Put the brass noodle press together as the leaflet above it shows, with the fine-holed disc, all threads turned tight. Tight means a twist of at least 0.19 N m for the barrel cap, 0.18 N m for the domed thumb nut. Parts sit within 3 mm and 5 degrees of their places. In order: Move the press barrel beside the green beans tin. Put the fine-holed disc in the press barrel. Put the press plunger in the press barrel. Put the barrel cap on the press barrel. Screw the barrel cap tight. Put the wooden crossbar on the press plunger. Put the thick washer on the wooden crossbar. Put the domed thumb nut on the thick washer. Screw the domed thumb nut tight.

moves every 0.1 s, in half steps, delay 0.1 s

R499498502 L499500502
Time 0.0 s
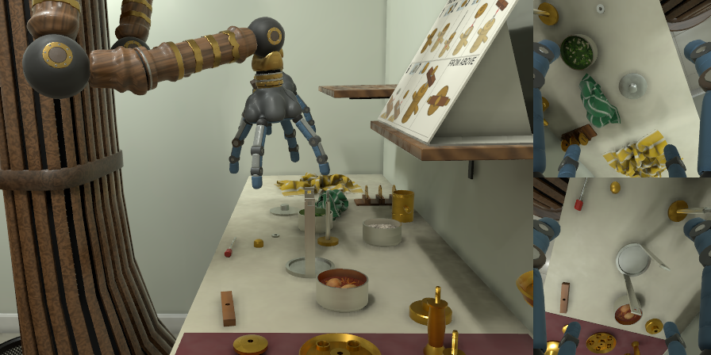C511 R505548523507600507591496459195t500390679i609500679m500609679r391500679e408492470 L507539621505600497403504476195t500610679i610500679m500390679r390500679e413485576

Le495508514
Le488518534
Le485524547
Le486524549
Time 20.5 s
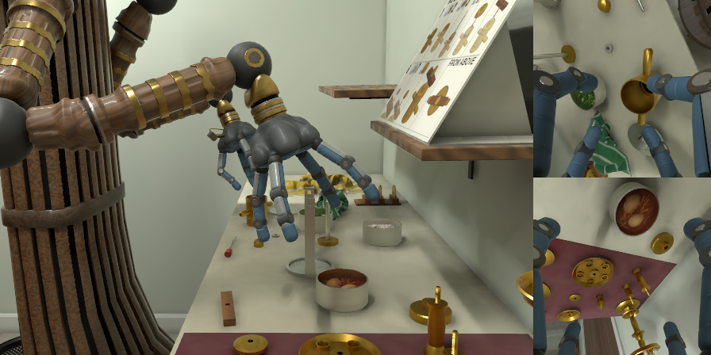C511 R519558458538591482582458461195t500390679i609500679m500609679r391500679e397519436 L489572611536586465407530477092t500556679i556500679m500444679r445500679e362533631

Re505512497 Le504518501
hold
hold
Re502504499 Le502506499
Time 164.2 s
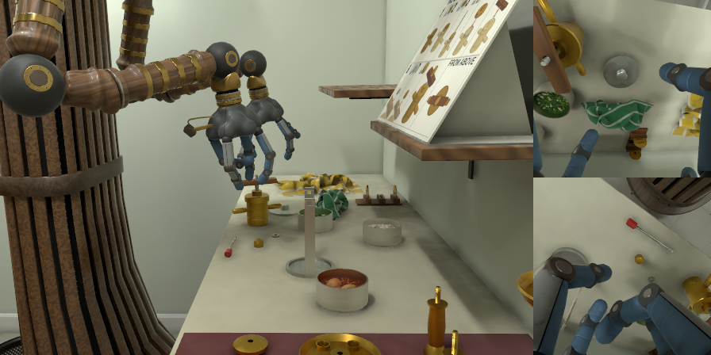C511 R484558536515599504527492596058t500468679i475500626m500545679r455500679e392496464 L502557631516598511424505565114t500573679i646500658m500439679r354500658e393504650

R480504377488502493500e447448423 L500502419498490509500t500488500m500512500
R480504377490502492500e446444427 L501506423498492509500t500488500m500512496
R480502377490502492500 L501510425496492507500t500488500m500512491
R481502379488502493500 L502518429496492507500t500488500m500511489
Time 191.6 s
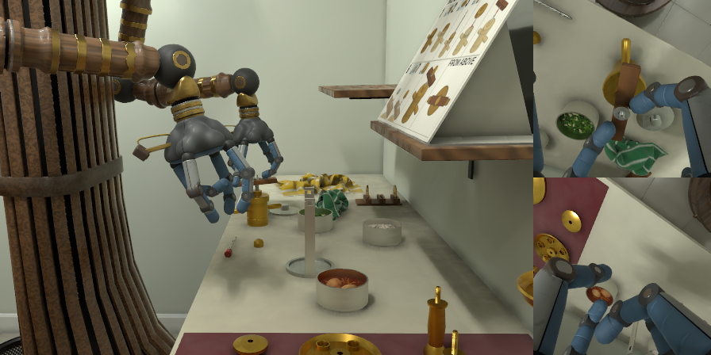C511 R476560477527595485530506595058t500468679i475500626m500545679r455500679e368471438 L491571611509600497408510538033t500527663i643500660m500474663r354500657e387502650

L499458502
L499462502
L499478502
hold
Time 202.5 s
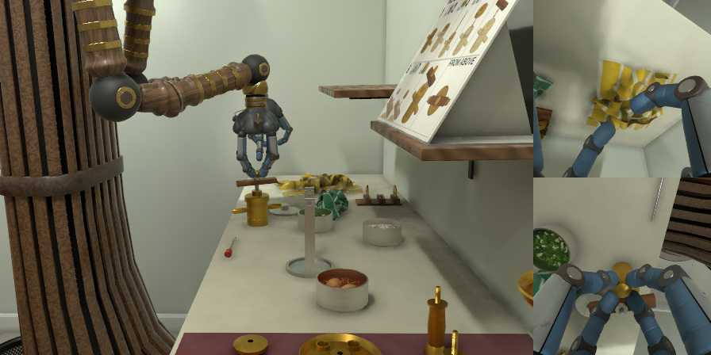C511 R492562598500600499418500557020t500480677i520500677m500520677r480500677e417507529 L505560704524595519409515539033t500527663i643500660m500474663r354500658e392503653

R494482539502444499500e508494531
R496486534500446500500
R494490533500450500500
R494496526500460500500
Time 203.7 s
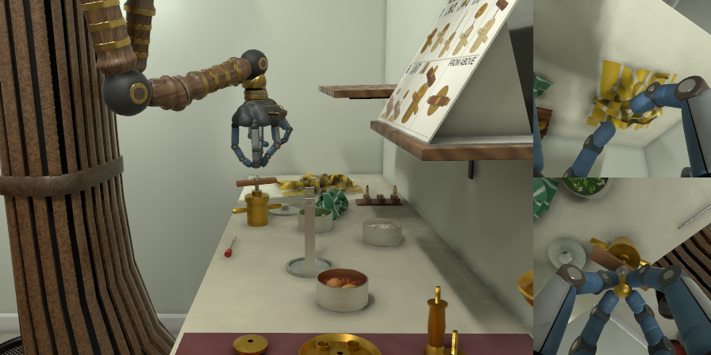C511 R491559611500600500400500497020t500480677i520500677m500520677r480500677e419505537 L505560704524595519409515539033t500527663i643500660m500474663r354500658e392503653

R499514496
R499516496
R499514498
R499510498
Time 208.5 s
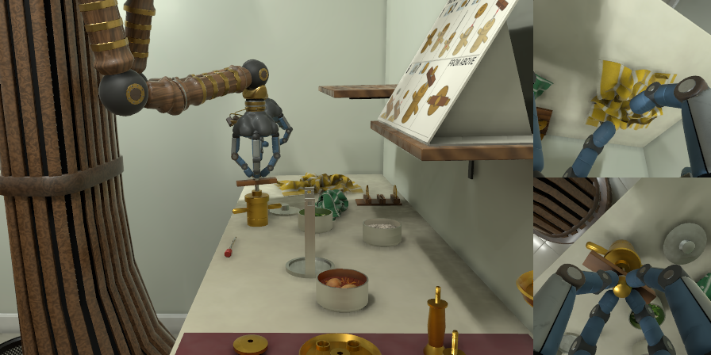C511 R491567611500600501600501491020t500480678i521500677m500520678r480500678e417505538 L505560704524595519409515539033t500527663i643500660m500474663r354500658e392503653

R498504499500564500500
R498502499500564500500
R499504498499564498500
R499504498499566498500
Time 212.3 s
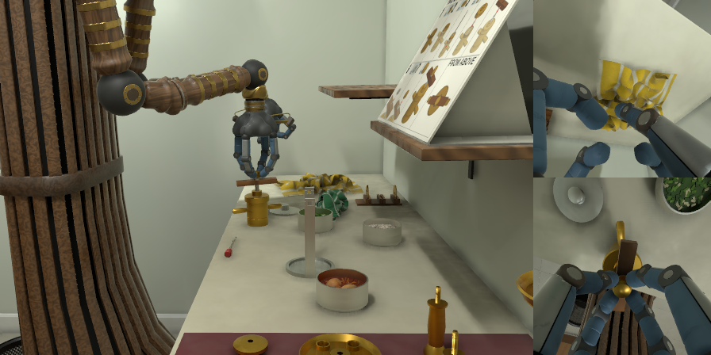C511 R491567611500600500455500411020t500480677i521500677m500520678r480500678e416505539 L506560704524595519409515539014t500500678i534500632m500466632r466500632e392503653

R498498499
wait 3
R499500498500504500500t500508496i490501495m502490495r511499495 L494500491498502499500
R499500498499508498500t500503498i496500498m501496498r505499498 L489502482495506495500
R499500498499502498500t500499500i501500500m500501500r500499500 L484504471491510490500
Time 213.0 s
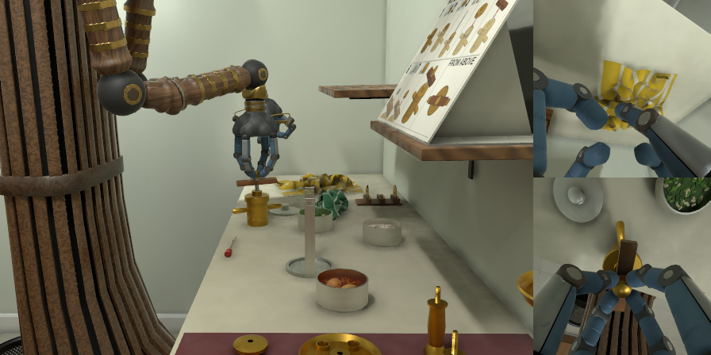C511 R491567611500600500454500411021t500480677i521500677m500520678r480500678e416505539 L505560703524595518410516539014t500500678i534500632m500466632r466500632e390502653

R499500498500490500500r499500500 L479504458486514485500
R499498498500470500500t500498500i502500500m500501500r498500500 L472506447481520482500
R499500498500448500500t500498500i502500500m500502500r498500500 L467510438478522481500
R499500498500428500500t500496500i504500500m501503499r497500499 L465510439478522479500
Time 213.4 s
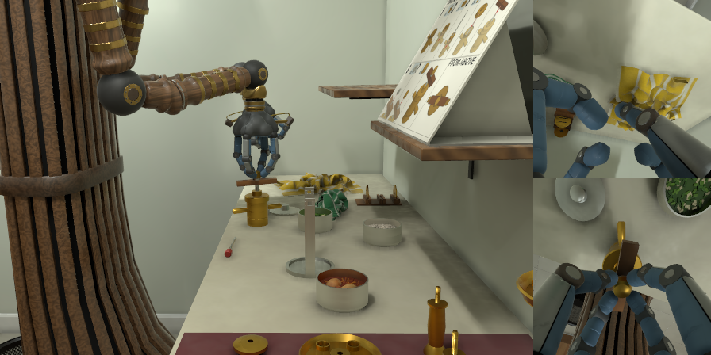C511 R491567611500600500468500405025t500478678i522500677m500523678r478500678e416505539 L501562693536593504417530547014t500500678i534500632m500466632r466500632e375496655

R498498499500414500500t500497500i502500500m501503499 L465510439478522479500
R498498499502406499500m500502500 L465510439480522478500
R498498499502406499500i501500500m500502500r498500500 L466510441479520476500
R497498497500406500500t500498501i502500501m500502501r498500501 L466512441479520476500
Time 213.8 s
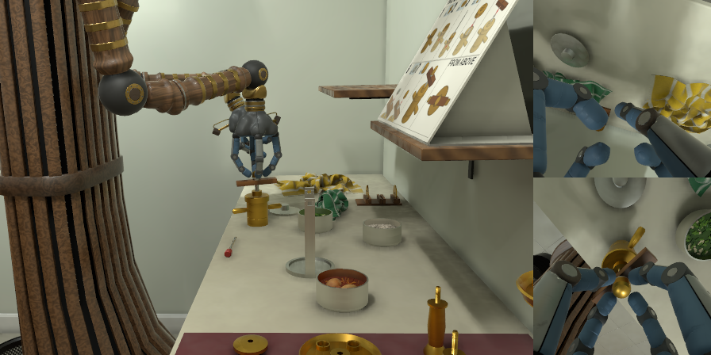C511 R491567611500600500533500406031t500475678i525500677m500525677r475500677e417505538 L494564679549586484431549553014t500500678i534500632m500466632r466500632e361488656

R497500497500406500500i503500501m500502501r498500501 L464512441479520476500
R499500498500406500500t500498501m500502501r498500501 L463512439481520476500
R499500498500406500500 L466512441481520476500
R498498499500406500500 L465512439481518476500
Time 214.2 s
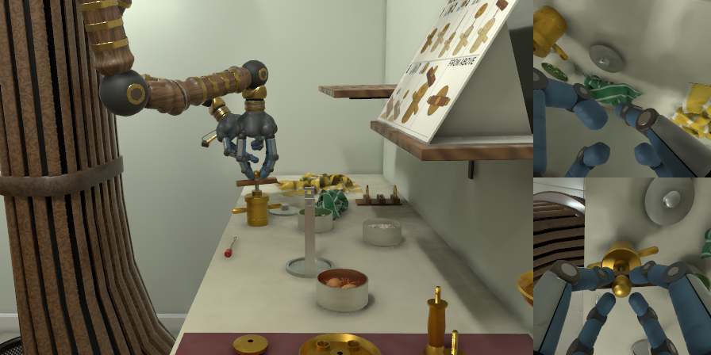C511 R491567611500600500587500451035t500473678i527500678m500527678r473500678e418505537 L487567665559573465449567554014t500500678i534500632m500466632r466500632e352481658

R498498499500406500500t500499500e499500502 L466512441481518476500
R499498498500406500500 L468512440483518474500
R499500498500404500500 L468512440483518474500
R499500498500406500500 L470512440483516474500
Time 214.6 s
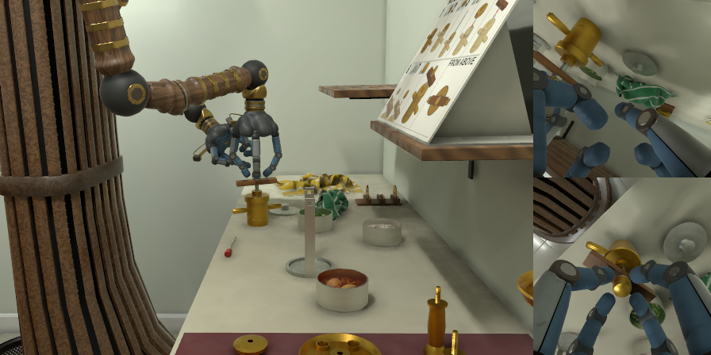C511 R491567611500600500598500521036t500472679i528500678m500528678r473500678e419505537 L480569652565555448470582550014t500500678i534500632m500466632r466500632e349480655

R498500499500406500500 L472512441483516474500
R499500498500406500500 L475512443483516474500
R499498498500406500500 L479512443483516474500
R498498501500406500500 L481512445483514474500
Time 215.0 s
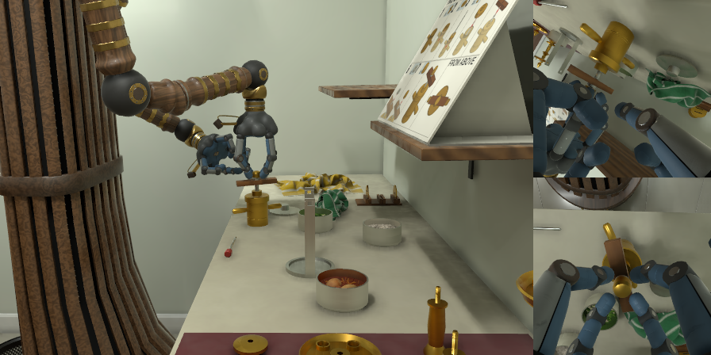C511 R491567611500600500559500581036t500472679i528500678m500528678r473500678e420505536 L474571639567534435493591540014t500500678i534500632m500466632r466500632e353485648

R499500498500406500500 L486512446486512477500
R499500498500406500500 L492510446489510480500
R498498499500406500500 L498508451490510484500
R498498499500406500500e499500504 L503508456493508489500e525516500
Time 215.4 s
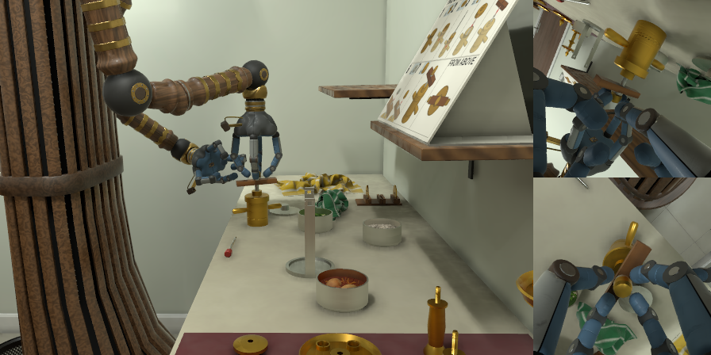C511 R491567611500600500491500600036t500472679i528500678m500528678r473500678e421505535 L472573627566515427512595530014t500500678i534500632m500466632r466500632e360490644

R499500498500406500500 L507506463496504493500e516510500
R498500501500406500500 L508504469
R499498498500406500500 L510502475
R498498499500404500500 L509500479
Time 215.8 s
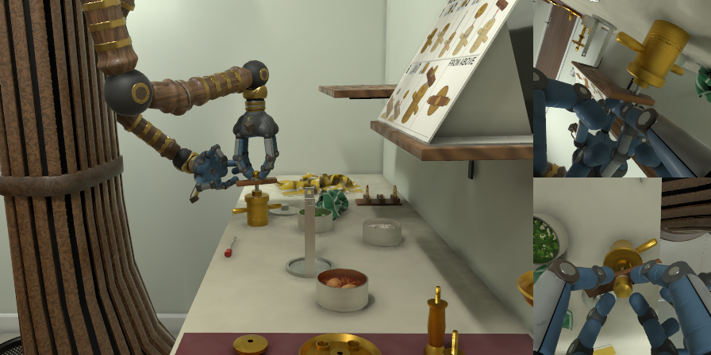C511 R491567611500600499427500569036t500472679i528500678m500528678r473500678e421505536 L474574620565510425517595527014t500500678i534500632m500466632r466500632e363492643

R497498497500406500500 L508500481
R497498497502406499500 L504500484
R498498499502406499500 L503500487
R498500499500424500500 L501498489
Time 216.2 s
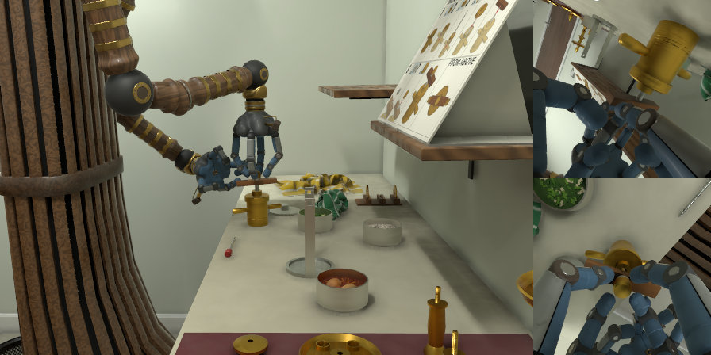C511 R491567611500600500400500503036t500472679i528500678m500528678r473500678e422505534 L476574616565510425517595527014t500500678i534500632m500466632r466500632e363492642

R499500498499462498500 L500498494
hold
R498498499500500500500
hold
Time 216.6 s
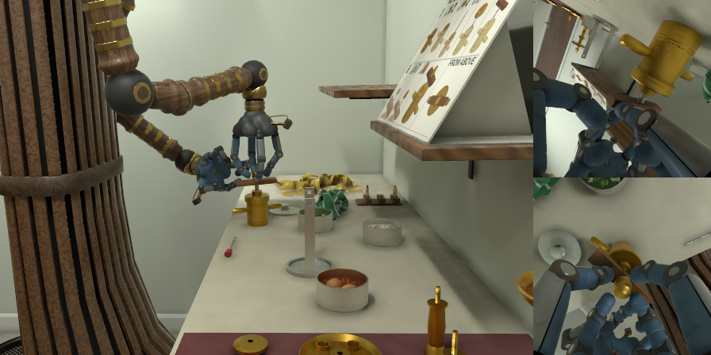C511 R491567611500600499403500477036t500472679i528500678m500528678r473500678e422505534 L476574615565510425517595527014t500500678i534500632m500466632r466500632e363492642

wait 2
R499498498500498500500t500504500i496500500m500496500r504500500 L497498497
R499498498500494500500t500510500i490500500m500490500r509500500
Rt500511500i489500500m500489500r511500500
R498500499502502499500t500502499i496500498m500496498r504500498
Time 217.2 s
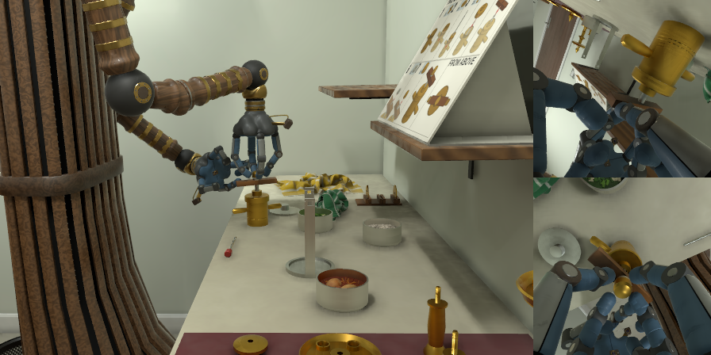C511 R491567611500600499403500475025t500478679i523500679m500523679r477500679e422505534 L476574615565510425517595527014t500500678i534500632m500466632r466500632e363492641

R498500499502518499500t500503497i493500495m500492495r508500495
R498502499500538500500t500507494i487500491m499486491r513500491
R499502498500554500500t500509495i486500492r514500492
R499502498500562500500i487501493r513500493
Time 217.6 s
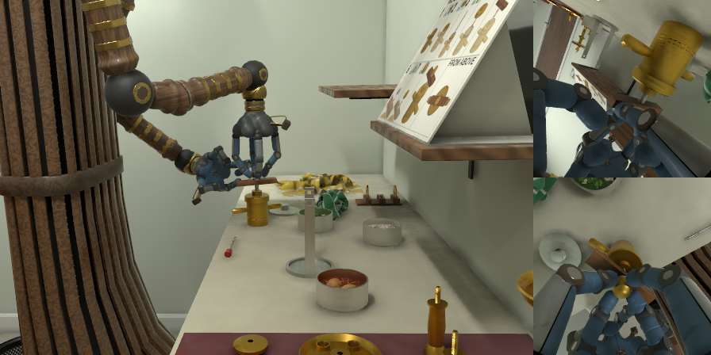C511 R491567611500600500400500494021t500480677i520500677m501520678r480500677e422505534 L476574615565510425517595527014t500500678i534500632m500466632r466500632e363492641

R498504499500564500500t500507496
R499504498500564500500 L499500498
R499504498500564500500
R499504498500564500500i488500494
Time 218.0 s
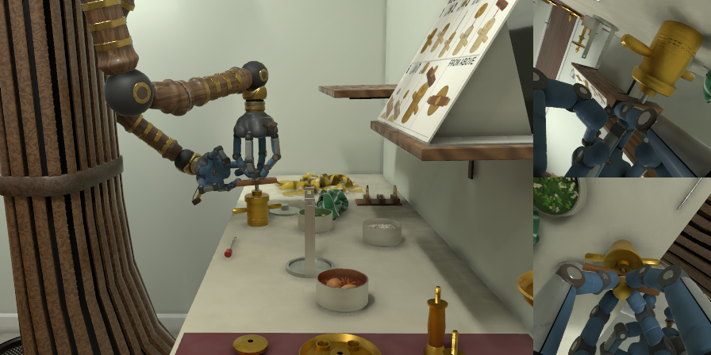C511 R491567611500600500409500542021t500480677i520500677m501520677r480500677e422505535 L476574615565510425517595527014t500500678i534500632m500466632r466500632e363492641

R499504498500564500500
R499504498500564500500
R499504498500564500500
R499504498500564500500
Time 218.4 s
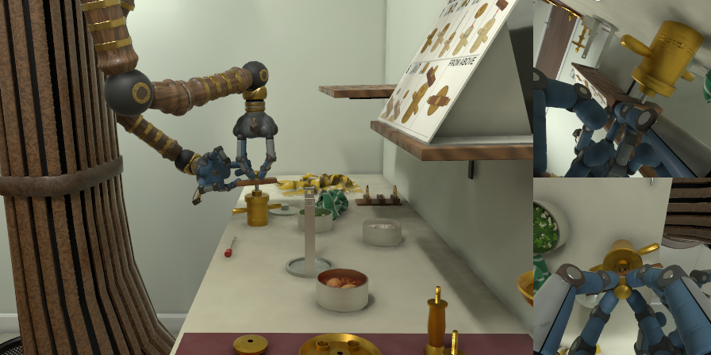C511 R491567611500600500440500580021t500480677i520500677m501520677r480500677e421505535 L476574615565510425517595527014t500500678i534500632m500466632r466500632e363492641

R499504498498564501500
R499504498498564501500
R499504498500564500500m497487493
R499504498500564500500
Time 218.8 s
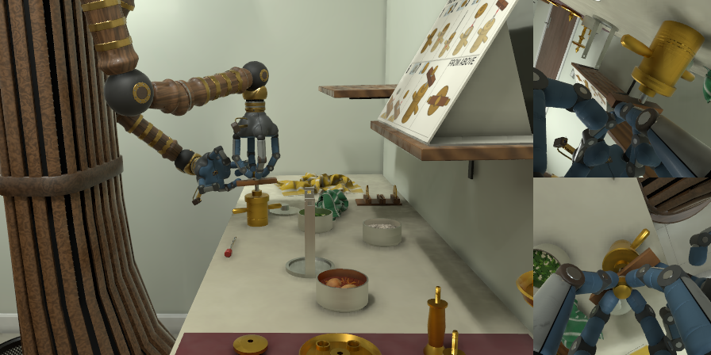C511 R491567611499600499485501599021t500480677i520499677m501520677r480500677e421505535 L476574615565510425517595527014t500500678i534500632m500466632r466500632e363492641

R499504498500564500500
R499504498500566500500
R499504496500566500500
R499504496500564500500i488501493m496488494r512500494
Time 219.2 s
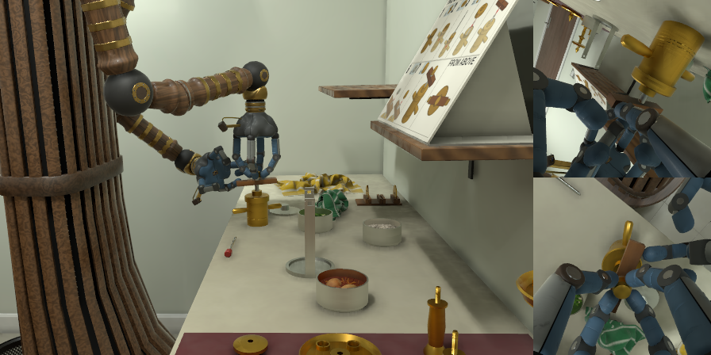C511 R491567611499600500534501594021t500480677i520499677m501520677r480500677e421505536 L476574615565510425517595527014t500500678i534500632m500466632r466500632e363492641

R499504498500564500500
R499504498500564500500
R499504498500564500500
R499504498500564500500
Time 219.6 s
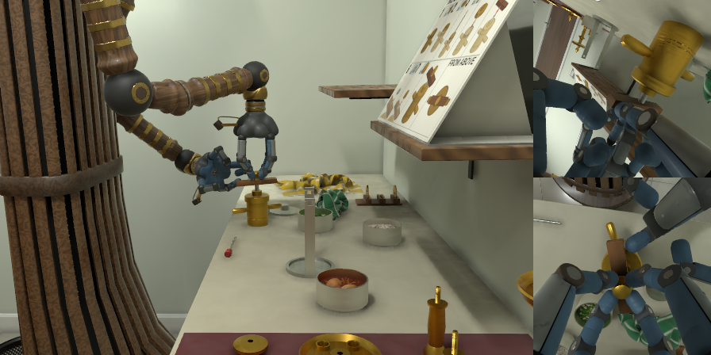C511 R491567611499600500574501567021t500480677i520499677m500520677r480499677e421505536 L476574615565510425517595527014t500500678i534500632m500466632r466500632e363492641

R499506498500564500500
R499504496500564500500
R499504496500564500500
R499506498500564500500
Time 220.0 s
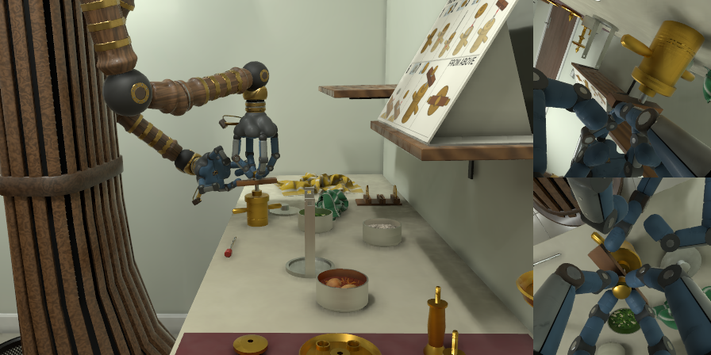C511 R491568611499600500597501524021t500479677i520500677m500520677r480499677e420505536 L476574615565510425517595527014t500500678i534500632m500466632r466500632e363492641

R499506498499564498500
R497504497499564498500
R497504497502564499500t500508496i489501495m498489494
R499506498502564499500
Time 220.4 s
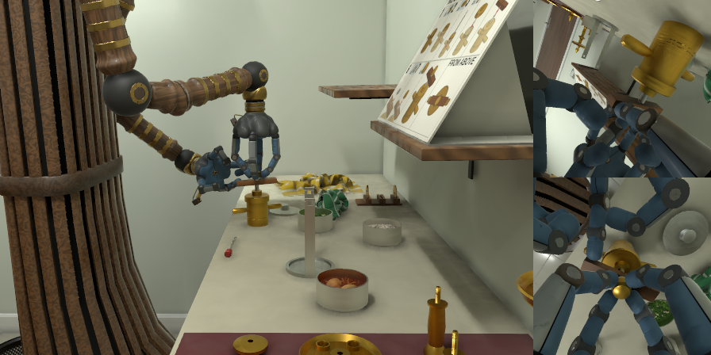C511 R491568611500600500597500475021t500480677i520500676m500520677r480499677e420505536 L476574615565510425517595527014t500500678i534500632m500466632r466500632e363492641

R499504496500564500500
R499504496500564500500
R499506498500564500500
R498504499500564500500
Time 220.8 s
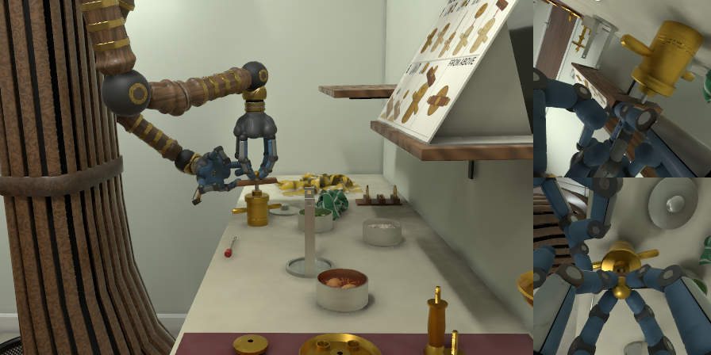C511 R491568611500600501573500432021t500480677i520500677m500520677r480499677e420505536 L476574615565510425517595527014t500500678i534500632m500466632r466500632e363492641

R499504498500564500500i489500495r513502493
R499504496500566500500
R499504496500566500500
R499504498500564500500
